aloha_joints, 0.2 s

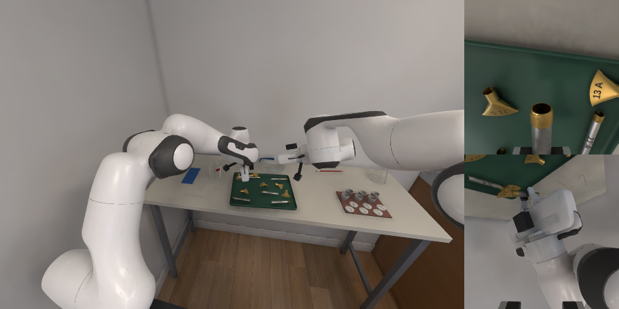R joints 5 12 21 112 85 38 -94, 661 -22 256, 30 85 -44, -85 45 28, 32. L joints 3 36 17 92 -5 50 -56, 731 144 74, 3 -12 -99, 96 26 -1, 12. Camera -76 21 689, 84 20 -51, 23 -97 0
[0.049, 0.622, 0.292, 1.606, -0.080, 0.876, -0.971, 0.15, 0.079, 0.207, 0.361, 1.957, 1.477, 0.659, -1.635, 0.40]

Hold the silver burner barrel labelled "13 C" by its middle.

[-0.064, 0.560, 0.393, 1.683, 0.069, 0.820, -1.104, 0.00, 0.061, 0.226, 0.365, 1.948, 1.531, 0.722, -1.732, 0.40]
